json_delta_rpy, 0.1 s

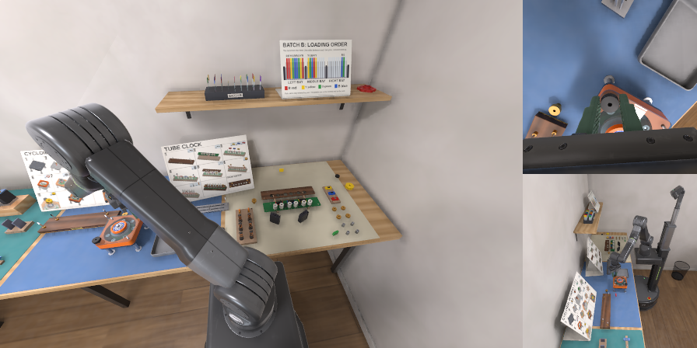R 433 447 110, -1 -1 -100, -81 -58 1, 26. Base. Head -9 41. Camera -86 -10 723, 74 -11 -66, -15 -99 0

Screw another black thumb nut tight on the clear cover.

{"arm": {"rotation": {"roll": 0.0, "pitch": 0.0, "yaw": -2.9}, "grip": 0.18}}
